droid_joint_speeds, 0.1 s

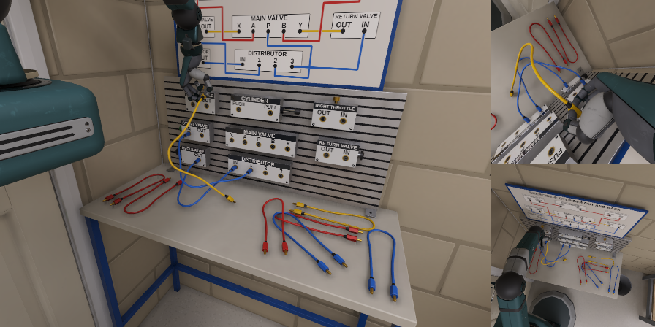R joints -14 41 90 35 -88, 632 110 321, 31 -54 -78, -4 81 -58, 0, tips 17 36 106, 19 56 107, 6 45 62. Torso joints 787. Camera -61 -391 466, 82 42 -39, 47 -88 2

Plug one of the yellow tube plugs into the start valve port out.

[-0.06, 0.45, -0.05, -0.38, -0.02, 1.00, 0.000, 0.000, 0.000, 0.000, 0.000, 0.000, 0.000, 0.000, 0.000, 0.000]
